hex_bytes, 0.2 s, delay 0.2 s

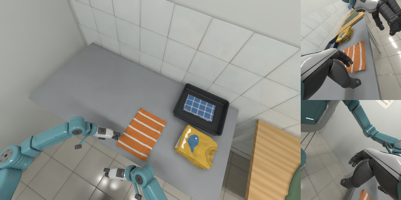R -121 823 -1, -20 98 3, -97 -21 13, 55, tips 15 12 124, 21 82 125, 4 82 125. L -174 819 182, 5 100 0, -100 5 -5, 55, tips 15 -12 124, 21 -81 125, 4 -82 125. Base. Camera 1692, 6 88 47, 100 -7 0

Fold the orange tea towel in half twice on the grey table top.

79C77E7E781C7E08FB6C48008008008008008008008008007E17C98047E47FB7706C4800800800800800800800800800800800800
